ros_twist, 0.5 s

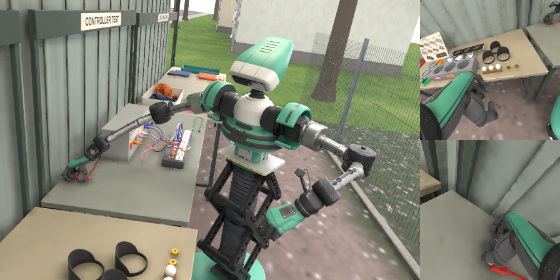R 597 -528 816, 15 14 -98, 71 -71 1, 16, tips 17 26 106, 17 68 107, 6 44 74, -10 40 66, -21 39 60. L 487 406 1041, -16 -25 -95, -86 51 1, 12, tips 17 -28 106, 17 -66 108, 7 -44 74, -9 -40 66, -21 -39 60. Base. Camera 1292 762 1646, -74 -57 -36, -65 75 13

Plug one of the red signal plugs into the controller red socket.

right_twist: {linear: {x: -0.046, y: -0.046, z: 0.001}, angular: {x: 0.00, y: 0.00, z: 0.00}}
right_gripper: {position: 0.015}
right_thumb: {thumb_x: 0.000, thumb_y: 0.000, thumb_z: 0.000}
right_index: {index_x: 0.000, index_y: 0.000, index_z: 0.000}
right_middle: {middle_x: 0.000, middle_y: 0.000, middle_z: 0.000}
right_ring: {ring_x: 0.000, ring_y: 0.000, ring_z: 0.000}
right_little: {little_x: 0.000, little_y: 0.000, little_z: 0.000}
left_twist: {linear: {x: 0.000, y: 0.000, z: 0.000}, angular: {x: 0.00, y: 0.00, z: 0.00}}
left_gripper: {position: 0.012}
left_thumb: {thumb_x: 0.000, thumb_y: 0.000, thumb_z: 0.000}
left_index: {index_x: 0.000, index_y: 0.000, index_z: 0.000}
left_middle: {middle_x: 0.000, middle_y: 0.000, middle_z: 0.000}
left_ring: {ring_x: 0.000, ring_y: 0.000, ring_z: 0.000}
left_little: {little_x: 0.000, little_y: 0.000, little_z: 0.000}
cmd_vel: {linear: {x: 0.000, y: 0.000}, angular: {z: 0.000}}
